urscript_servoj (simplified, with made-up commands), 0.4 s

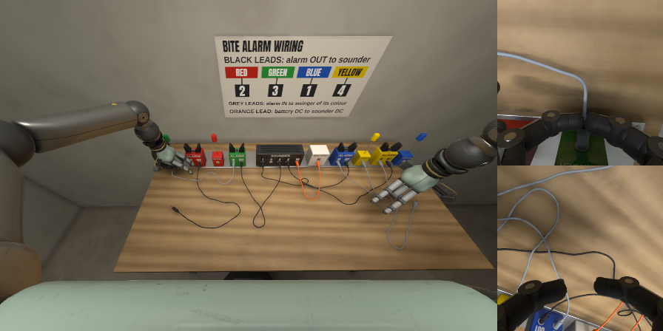R joints 106 88 -111 101 -78 6 -27, 430 -515 127, 10 14 -99, -64 76 5, 24, tips 0 -22 129, 23 102 130, 0 20 130, -23 103 129. L joints 92 45 -113 77 -65 7 31, 600 347 42, 4 -4 -100, 3 100 -4, 0, tips 0 13 129, 23 -84 142, 0 -4 132, -23 -83 142. Torso joints 792. Base. Head 0 52. Camera 131 -1 662, 62 0 -79, 0 -100 0
right: servoj([1.8529, 1.5321, -1.9319, 1.7597, -1.3613, 0.1114, -0.4640])
right: rq_move(206)
right: set_thumb([0.000, -0.022, 0.129])
right: set_index([0.023, 0.102, 0.130])
right: set_middle([0.000, 0.020, 0.130])
right: set_ring([-0.023, 0.103, 0.129])
left: servoj([1.5981, 0.7850, -1.9725, 1.3444, -1.1429, 0.1149, 0.5495])
left: rq_move(255)
left: set_thumb([0.000, 0.013, 0.129])
left: set_index([0.023, -0.084, 0.142])
left: set_middle([0.000, -0.004, 0.132])
left: set_ring([-0.023, -0.083, 0.142])
set_torso([0.792])
set_base([0.000, 0.000, 0.0000])
set_head([-0.0015, 0.9028])

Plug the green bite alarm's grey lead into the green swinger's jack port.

right: servoj([1.8524, 1.5307, -1.9324, 1.7584, -1.3607, 0.1118, -0.4640])
right: set_middle([0.000, 0.020, 0.131])
left: servoj([1.5993, 0.7858, -1.9724, 1.3445, -1.1420, 0.1139, 0.5475])
left: rq_move(203)
left: set_thumb([0.000, 0.022, 0.129])
left: set_index([0.023, -0.101, 0.130])
left: set_middle([0.000, -0.020, 0.131])
left: set_ring([-0.023, -0.102, 0.129])
set_base([0.000, 0.000, -0.0001])
set_head([-0.0044, 0.9040])
